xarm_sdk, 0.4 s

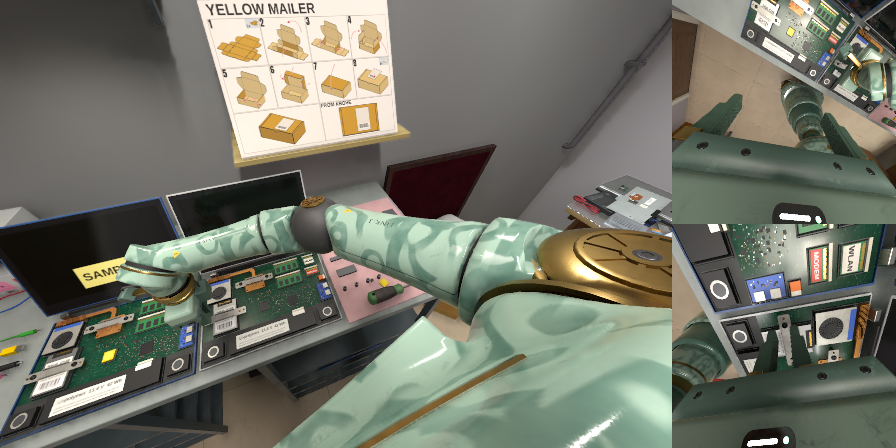R 464 79 58, 1 0 -100, 97 -23 1, 18. L 401 285 379, 0 0 -100, 0 -100 0, 110. Base. Head -36 46. Camera 112 -46 587, 56 -41 -72, -59 -81 0
right.set_servo_cartesian([464.0, 79.1, 58.2, 179.7, 0.0, 76.9])
right.set_gripper_position(137)
left.set_servo_cartesian([401.4, 285.0, 378.8, 179.9, 0.0, 0.1])
left.set_gripper_position(850)
base.move(0.0, 0.0, 0.0)
head.move(-35.9, 46.0)

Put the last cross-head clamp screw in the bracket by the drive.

right.set_servo_cartesian([433.1, -8.7, 64.8, 180.0, 0.0, 109.7])
left.set_servo_cartesian([401.4, 284.2, 379.0, 180.0, 0.0, 0.1])
head.move(-35.8, 46.0)
